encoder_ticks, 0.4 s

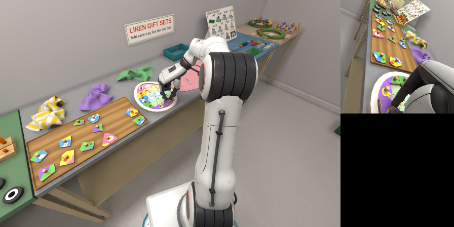R joints 20 24 87 10 98 -142, 602 -50 54, 1 6 -100, 15 99 6, 0, tips 22 52 176, 23 80 178, 9 64 89, -15 61 80, -31 59 72. Torso joints 357. Base. Camera 17 131 583, 64 -21 -74, -31 -95 0
2280,2316,3040,2163,3161,428,0,22,52,176,23,80,178,9,64,89,-15,61,80,-31,59,72,357,0,0,2048

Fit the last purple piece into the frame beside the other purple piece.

2280,2318,3048,2168,3151,426,0,22,61,173,25,71,175,9,64,89,-15,62,79,-30,59,72,357,0,0,2048
